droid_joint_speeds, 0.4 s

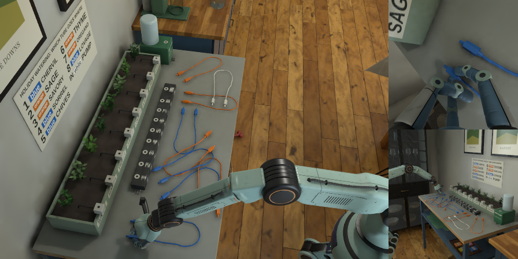R joints -28 63 55 -16 23 -163, 689 371 838, 50 21 -84, -78 -32 -55, 20, tips 0 27 106, 13 4 145, -12 3 145. Torso joints 275. Base. Camera 260 736 2072, 30 -56 -77, -88 -47 1

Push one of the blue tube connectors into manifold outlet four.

[0.00, 0.00, 0.00, 0.00, 0.00, 0.00, 0.96, 0.000, 0.000, 0.000, 0.002, 0.005, 0.002, -0.004, 0.006, 0.003, 0.000, 0.000, 0.000, 0.000]
